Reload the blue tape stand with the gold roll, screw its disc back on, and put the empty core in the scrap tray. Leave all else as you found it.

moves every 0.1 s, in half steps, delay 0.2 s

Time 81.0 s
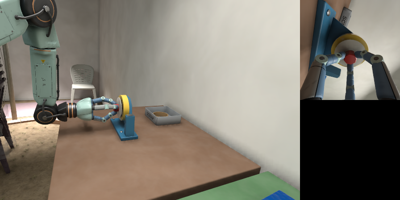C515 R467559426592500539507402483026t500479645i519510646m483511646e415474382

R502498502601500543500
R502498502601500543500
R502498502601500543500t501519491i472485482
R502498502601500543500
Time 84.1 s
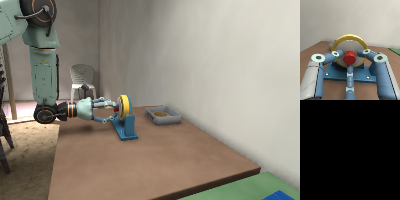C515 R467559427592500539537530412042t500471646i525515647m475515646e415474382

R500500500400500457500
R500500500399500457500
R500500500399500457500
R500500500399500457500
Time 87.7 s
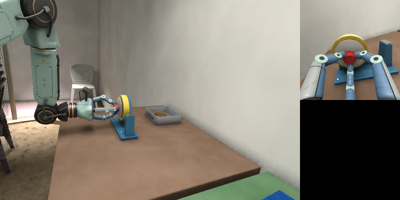C515 R467559427592500539524580444026t500479645i517511646m482511646e415474382

R498498500521500508500
hold
R498498500500500500500
Rt500516493i480487488m521485488
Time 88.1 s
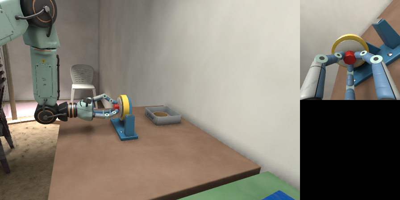C515 R467559427592500539506599485026t500479645i517511646m482511646e415474382

R498500500496500497500t500506498i493495497m508495497
R498500500493500496500t500499500i501500500m499500500
R500498500485500493500t500497500i503501500m498502500
R500498500472500488500t500495500i504502500m496502500
R500500500442500476500
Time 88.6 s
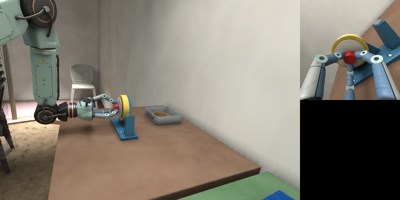C515 R467559427592500539508598481029t500477646i519512646m480512647e415474382

R500500500413500464500t500499500
R500500500402500458500t500500499i502501500m498501500
R500500500399500457500t500499500i502501500
R500500500399500457500i502501500m498501500
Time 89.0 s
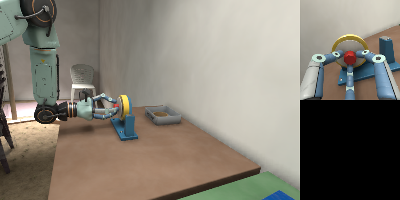C515 R467559427592500539527573438036t500474646i522513646m477513647e415474382

R500500500399500457500t500498501i502500500
R500502500399500457500
R500500500399500457500i501500500
R500500500399500457500
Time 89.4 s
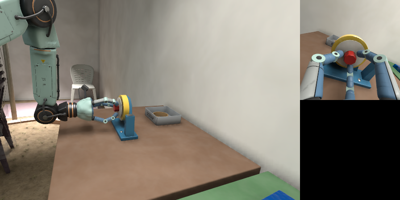C515 R467559427592500539539498408040t500472646i524514646m476514647e415474382

R500500500400500457500
R500500500399500457500
R500500500399500457500
R500500500398500459500
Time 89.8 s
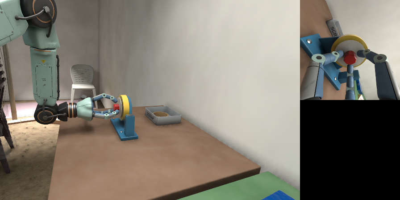C515 R467559427592499539525425439041t500472646i525514646m475515647e415474382

R500500500398500459500
R500500500399500457500
R500500500406500459500
R500500500442500476500
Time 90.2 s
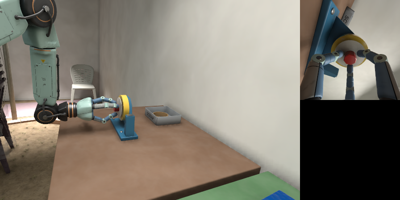C515 R467559427592500539495401511041t500472646i525514646m475515647e415474382

R500500500479500492500
hold
hold
R500500500504500501500t500505500i496498500m504497500
